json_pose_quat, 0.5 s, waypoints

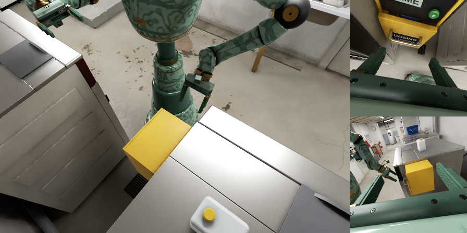R 401 -106 1330, 9 99 -7, 100 -9 -1, 110. L 258 348 1046, 61 0 -80, 0 -100 0, 90. Camera 680 640 1774, -39 -36 -85, -61 79 -5
{"right": {"position": [0.401, -0.106, 1.330], "rotation": [0.462, -0.542, -0.491, -0.502], "gripper": 0.110}, "left": {"position": [0.258, 0.348, 1.046], "rotation": [0.002, -0.947, -0.001, -0.320], "gripper": 0.090}}

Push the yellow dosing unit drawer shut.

{"right": {"position": [0.400, -0.106, 1.330]}, "left": {"position": [0.256, 0.348, 1.046], "rotation": [0.002, -0.948, -0.001, -0.319]}}
